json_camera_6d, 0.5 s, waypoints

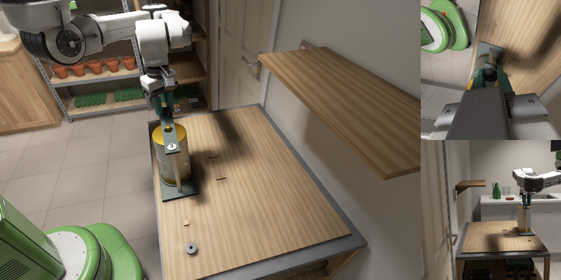R -145 -96 719, 1 74 67, 76 -45 48, 30. Base. Camera 658, -2 -74 -67
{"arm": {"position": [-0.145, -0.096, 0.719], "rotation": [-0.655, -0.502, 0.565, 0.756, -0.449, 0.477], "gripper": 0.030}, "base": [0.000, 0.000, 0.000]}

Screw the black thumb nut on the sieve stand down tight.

{"arm": {"position": [-0.145, -0.096, 0.719], "rotation": [-0.614, -0.525, 0.590, 0.789, -0.422, 0.447], "gripper": 0.045}, "base": [0.000, 0.000, 0.000]}
